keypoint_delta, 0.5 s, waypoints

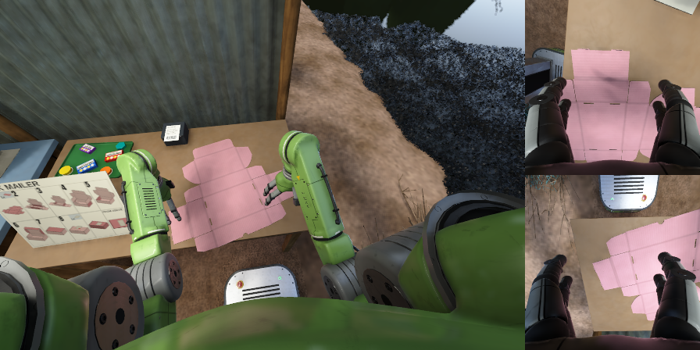R 86 593 280, 0 100 0, -99 0 -14, 126, tips 18 -74 147, 18 74 147, -18 74 147, -18 -74 147. L -358 677 287, -5 100 -2, -39 0 92, 126, tips 18 74 147, 18 -74 147, -18 -74 147, -18 74 147. Base. Camera 821, 0 85 52, 100 0 0

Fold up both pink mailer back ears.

R493518535481498534523500463t500508500i500491500m500491500r500509500 L493510511505501490496501511t500492500i500510500m500509500r500491500 B500500500
